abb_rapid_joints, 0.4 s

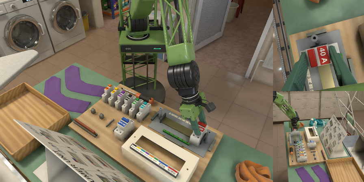R joints -13 44 97 42 26 102, 936 277 87, 25 36 -90, 82 -57 0, 44. Torso joints 581. Base. Camera 1437 63 720, -75 -5 -66, -4 100 -3
MoveAbsJ [-13.1,43.6,96.9,42.0,25.8,102.0], vmax, fine, tool0;
g_MoveTo 43.7;
Set_torso [581.2];
Set_base [0.0,0.0,0.0];

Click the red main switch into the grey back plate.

g_MoveTo 57.9;
Set_base [0.1,0.1,0.0];
